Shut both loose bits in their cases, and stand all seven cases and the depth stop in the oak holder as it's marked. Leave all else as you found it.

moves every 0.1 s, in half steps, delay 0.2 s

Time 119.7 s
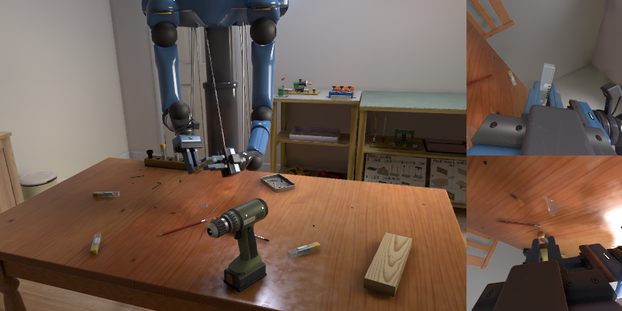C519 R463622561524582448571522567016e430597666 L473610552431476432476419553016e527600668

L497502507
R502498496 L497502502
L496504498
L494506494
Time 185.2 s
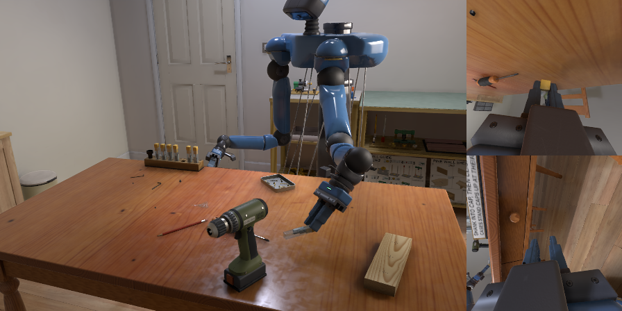C519 R459678699464546419483582554022e559651761 L547634492441573466535486407017e591612588

R482502502503500501500 L424450586464532468500
R484500501503500501500 L423452588464532468500
R485502502503500501500 L421456589465532470500
R482502502503500501500 L421458589468532471500
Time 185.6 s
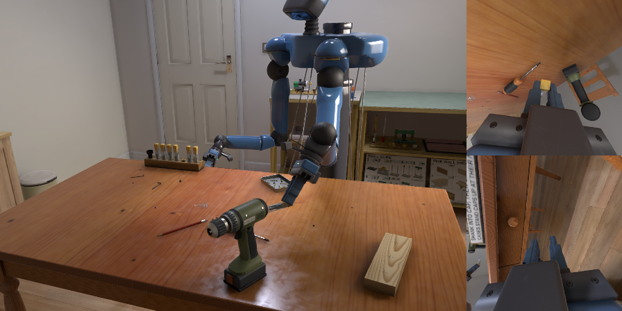C519 R455678699464548420481581556022e555651760 L531623510451576458507455411017e580622599

R482502502503500501500 L421458592470530471500
R484502501506500501500 L420462595471530473500
R484502501 L422464594473530472500
R484502501503500501500 L423466595474530474500
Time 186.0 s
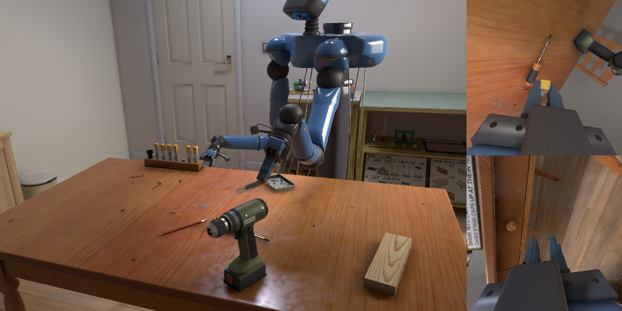C519 R451679700464550421481579558022e551651760 L514614530457575450476437426017e568626608

R483502503503498501500 L424468597475530475500
R482500502503498501500 L427470598477528474500
R484502501503500501500 L428470600477528474500
R484502501504500502500 L427470602478526476500
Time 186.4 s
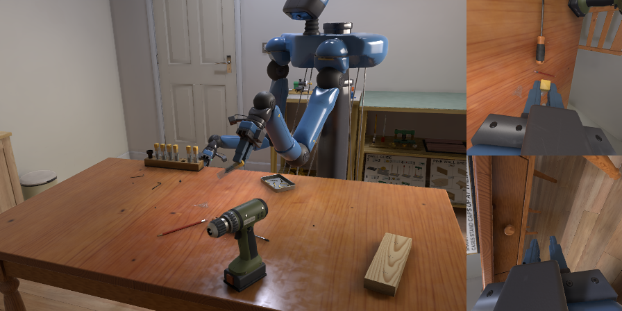C519 R447679700465551422480578560022e547651759 L497607551460574445448433447017e555626618

R485502502504500502500 L430472603479526478500
R487502501503500501500 L432472602479526478500
R491500501 L433472604479524478500
R494498501 L434474605479524478500
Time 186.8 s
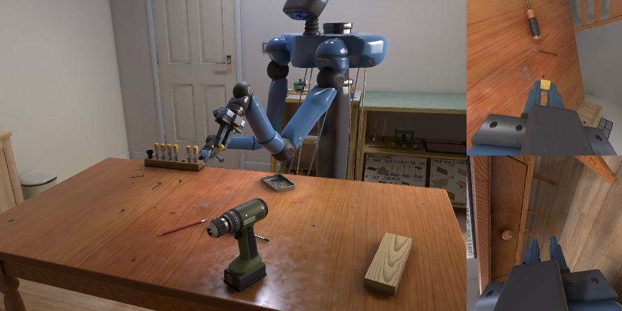C519 R444680700464553423479576562022e544651758 L481601574462571441427438471017e543624631

L435476607481524477500
R500500500 L436478609482522478500
L440480611482522478500
L441484613483522477500
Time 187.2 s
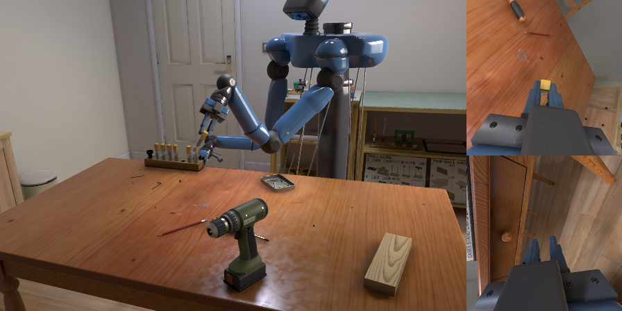C519 R443680700464553423479576562022e543651758 L466595597464569437414449494017e533620646

L441486613485522476500
L444490613486520474500
L446496614487520472500
L449500615489520471500
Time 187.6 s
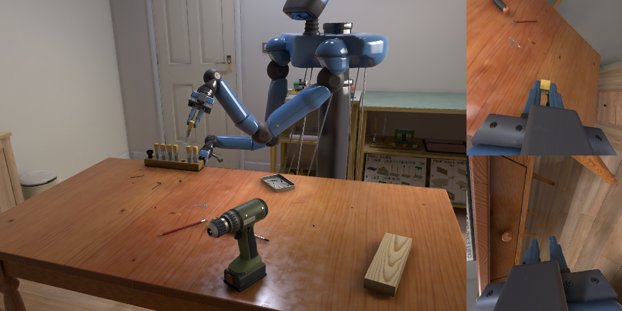C519 R443680700464553423479576562022e543651758 L452592622467567434407467513017e525613661

L453506614491518470500
L458516609493518469500
L467546587494514475500
L476576560497510483500
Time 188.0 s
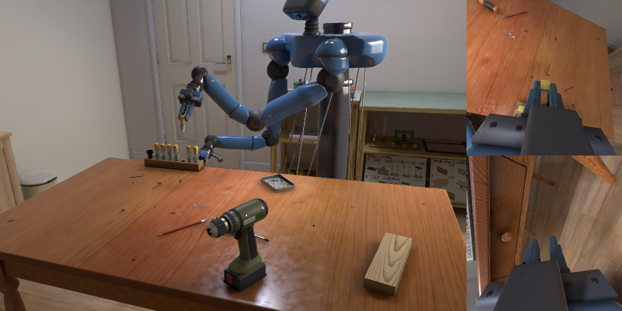C519 R443680700464553423479576562022e543651758 L442594647474570433405491528017e520602676

L489594531499506491500
L496594509
L500572500502500499500
L500544500
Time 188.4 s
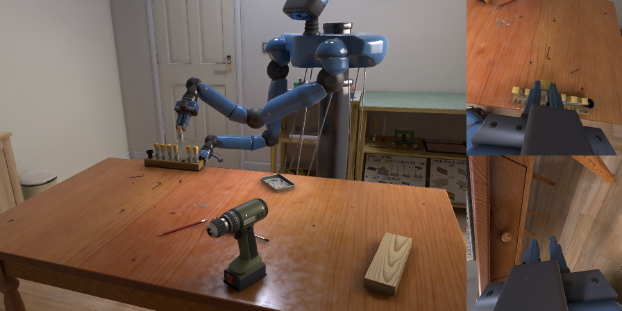C519 R443680700464553423479576562022e543651758 L438613655476571433406500533017e523606679

L501522502
hold
hold
hold
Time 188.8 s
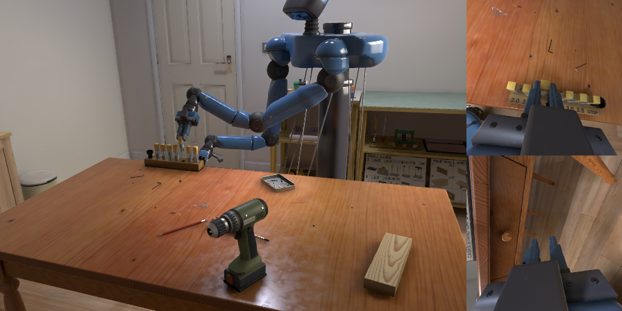C519 R443680700464553423479576562022e543651758 L438619656477571433405500533017e524608679

hold
hold
hold
R503498501
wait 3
L503508501
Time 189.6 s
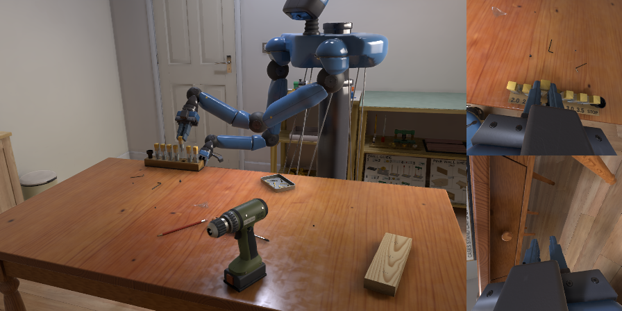C519 R444680700464553423479576562022e544651758 L438619656477571433405500533017e524608679

L507516503499500498500
L505516504
L501512502
L500514500
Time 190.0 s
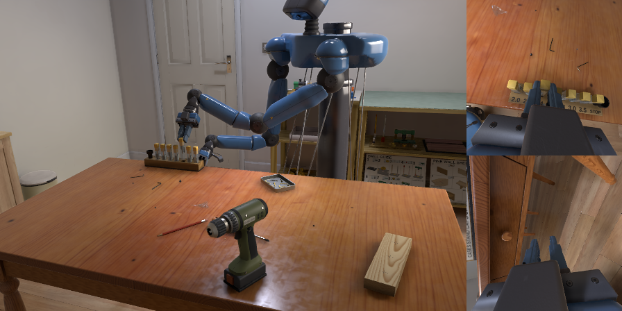C519 R444680700464553423479576562022e544651758 L439622656477571433405501533017e525610679

L502518499
L502512499
L500504500
hold
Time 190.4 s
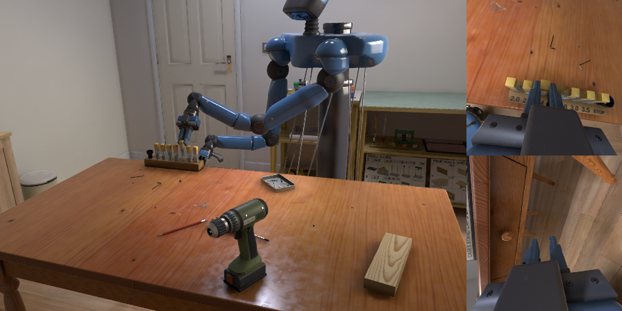C519 R443680700464553423479576562022e544651758 L439625656477571433406500533017e526611679

hold
L500512500
L500522500501500502500
L500522500
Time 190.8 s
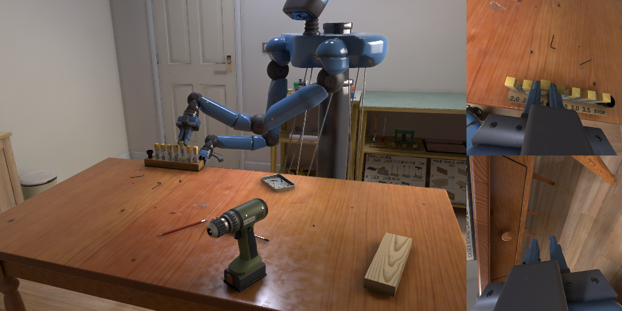C519 R444680700464553423479576562022e544651758 L439626656477571433405501533017e526611679

L500512500500500500510
L501506502500500500505
hold
hold
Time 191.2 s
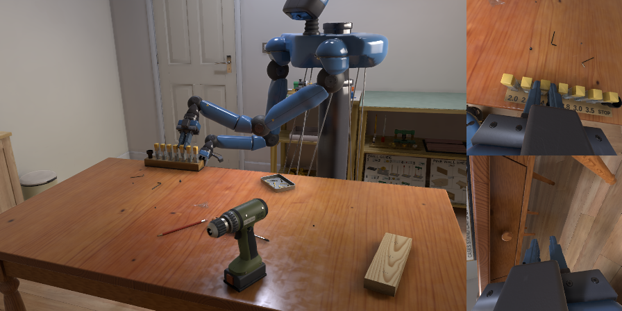C519 R443680700464553423479576562022e544651758 L439630656477571433405500533017e527612679

hold
hold
L501496502
L505488508
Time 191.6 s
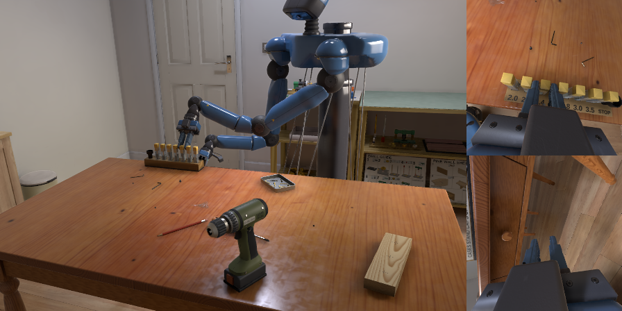C519 R444680700464553423479576562022e544651758 L439630656477571433405500533022e527612679

L507478519
L510468527
L511462533500500500538
L512456535496500500500
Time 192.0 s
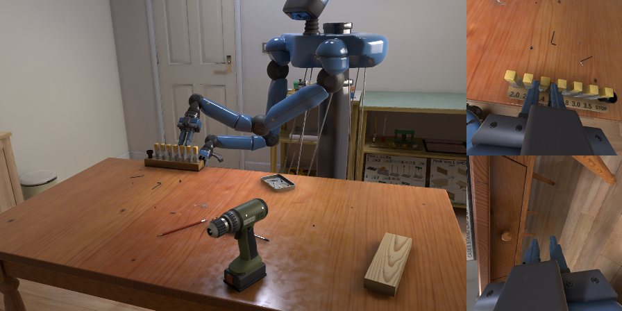C519 R444680700464553423479576562022e544651758 L440626660477571433405500533022e527611681

L512450530490500504500
L510438524483500506500
L508428521476500508500
L505440516478500507500
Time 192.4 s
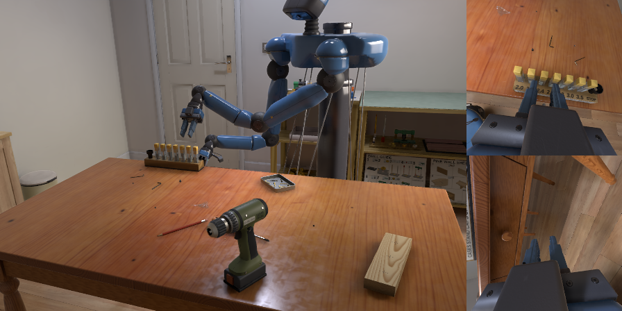C519 R443680700464553423479576562022e544651758 L443614667475565429406500533041e527609686

L503462508484498505500
L502482503
L500494500498500501500
hold
